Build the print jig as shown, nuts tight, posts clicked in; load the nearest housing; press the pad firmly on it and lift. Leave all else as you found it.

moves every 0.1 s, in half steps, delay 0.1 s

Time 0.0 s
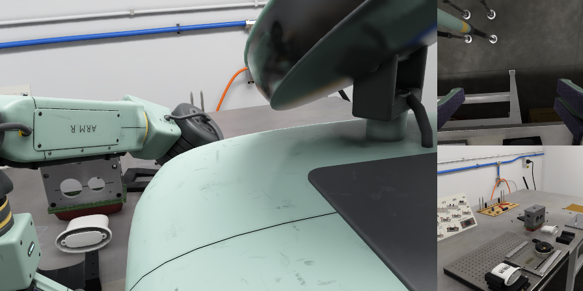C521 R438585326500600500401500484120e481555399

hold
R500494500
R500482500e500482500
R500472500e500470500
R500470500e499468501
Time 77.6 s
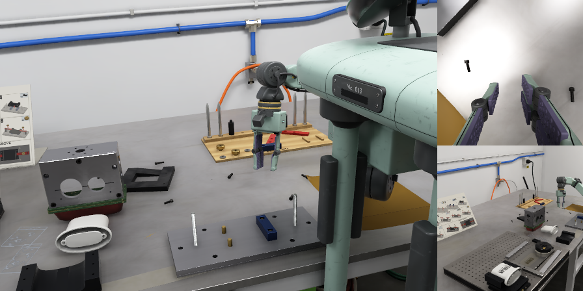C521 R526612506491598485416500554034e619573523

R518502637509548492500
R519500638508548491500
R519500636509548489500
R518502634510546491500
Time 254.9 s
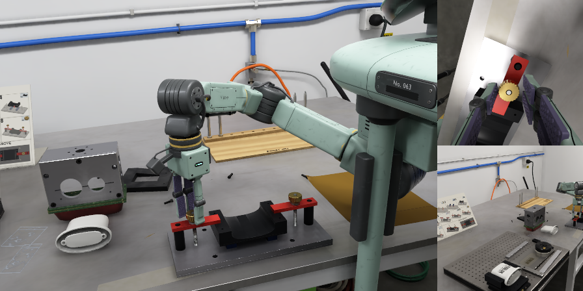C521 R478606431500600500434500575038e525568504

R500500500500390500500e501494499
R499500501500390500500e504492502
R500500500500388500500
R500500500500386500500e501496499
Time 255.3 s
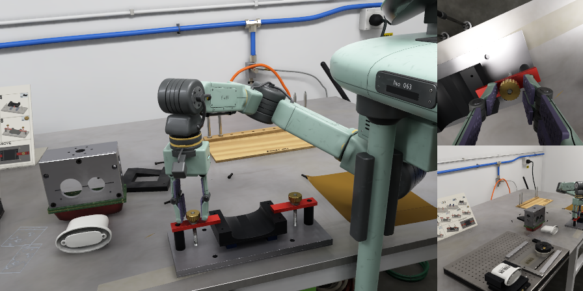C521 R478605431500600500400500505038e525568504

R500500500500390500500
R500500500500386500500e503494500
R500500500500388500500e500498500
R500500500501390501500e497504500
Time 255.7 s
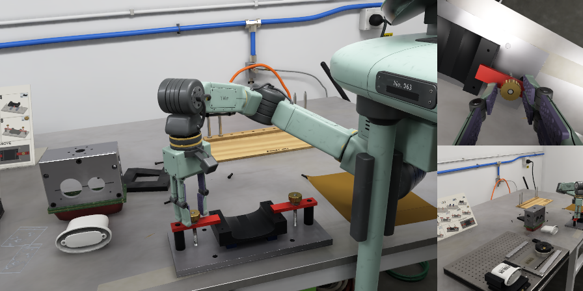C521 R478605430500600500429500430038e525569504

R500500500500388500500e500498500
R500502500500386500500e501496499
R500500500500388500500e504490499
R500500500500388500500
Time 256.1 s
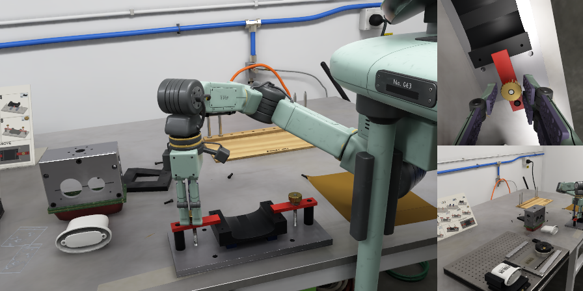C521 R478605431500600500501500400038e525568504

R500498500500396500500
R500502500500432500500
hold
hold
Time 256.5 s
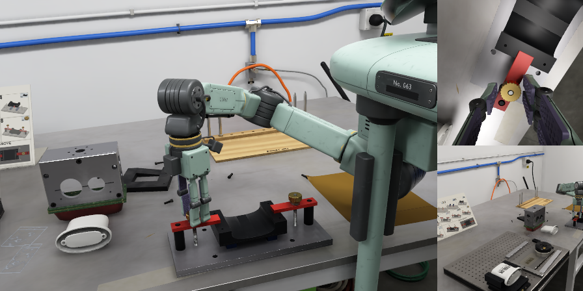C521 R478605431500600500564500423038e524572504

R500498500500500500483
hold
R500500500
hold
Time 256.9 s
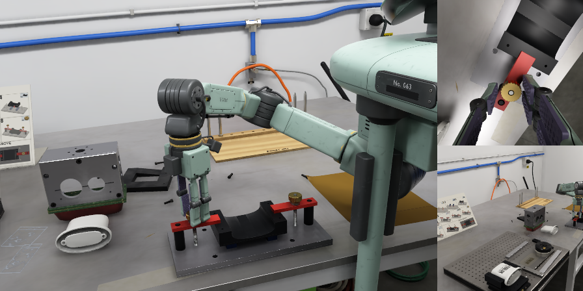C521 R478605431500600500566500425034e524572504

hold
hold
R499500501500508500500
R499500501500546500490
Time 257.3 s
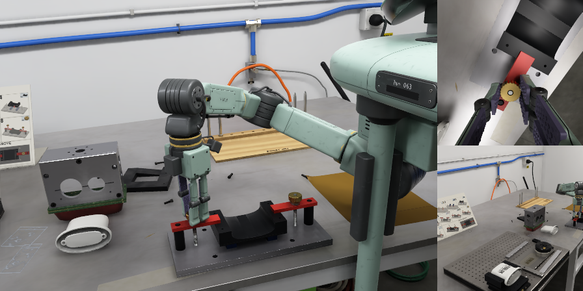C521 R478605430500600500566500425028e524572504

R499500501500588500500
R499500501501610501500
R499500501503614500500
R499500501501614499500
